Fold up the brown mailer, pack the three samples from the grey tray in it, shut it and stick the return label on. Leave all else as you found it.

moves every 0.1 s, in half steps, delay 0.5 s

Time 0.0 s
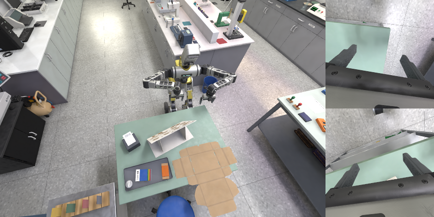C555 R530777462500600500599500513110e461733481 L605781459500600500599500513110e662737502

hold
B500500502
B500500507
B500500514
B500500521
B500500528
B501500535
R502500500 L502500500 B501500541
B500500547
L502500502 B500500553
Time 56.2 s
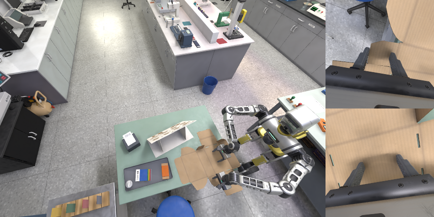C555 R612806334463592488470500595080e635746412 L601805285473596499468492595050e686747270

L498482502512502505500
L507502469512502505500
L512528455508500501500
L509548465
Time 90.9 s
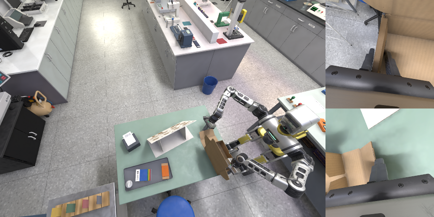C555 R594797390461585465470524592000e654748469 L622805302465588469471521593027e689732271

R516486447498500498540
R514500447
R516514447
R515526443
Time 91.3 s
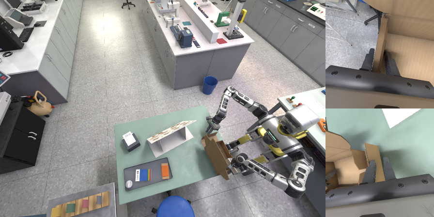C555 R597787379463583458471532590034e652745466 L622805302465588469471521593027e689732271

R517530438502498502495
R517530442514498505500
R514530451529500508483
R509536469537500511500e477472418
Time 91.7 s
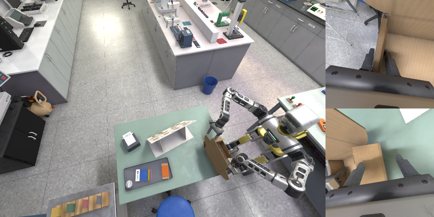C555 R601784368464583457471534589080e648742459 L622805302465588469471521593027e689732271

R501542488539500513493
R496542504537500511500
R495540510537500511496
R493540517537500511500
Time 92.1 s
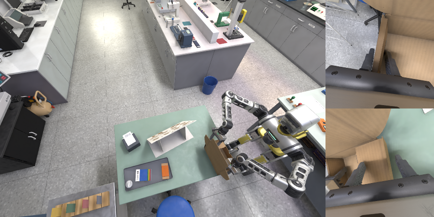C555 R605790355462584462470528591061e642741449 L622805302465588469471521593027e689732271

R492536519535500511500
R492522519531500509500
R493506515527500508493
R493500515
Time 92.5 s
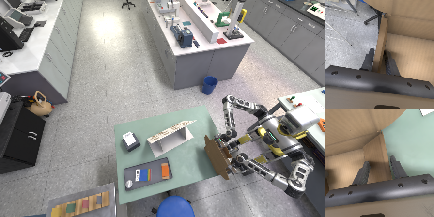C555 R605797354454588486469499595047e638737433 L622805302465588469471521593027e689732271

R491502515508502501500
R493504513506502499490 L498524498
R493504513504502500490
R493504509504500500493
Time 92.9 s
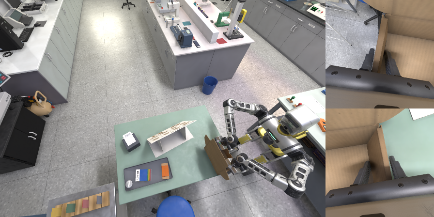C555 R605802356447585506470475592043e637736423 L622805302465588469471521593027e689732271

R494504504 L500524496
hold
R496506502502502500490
R496506502502502500492 L498524496
